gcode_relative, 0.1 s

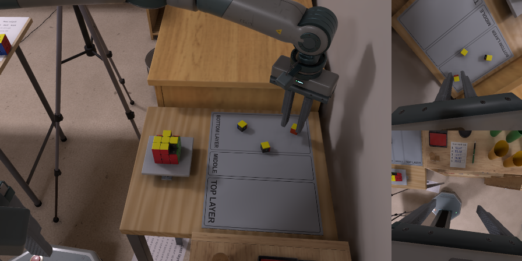R 423 -132 1196, 0 0 -100, 0 -100 0, 128. L 743 411 913, -1 -1 -100, -92 40 0, 26. Base. Camera 648 -197 1603, -14 62 -77, 98 17 -5

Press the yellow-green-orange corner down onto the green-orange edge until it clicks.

G4 P0
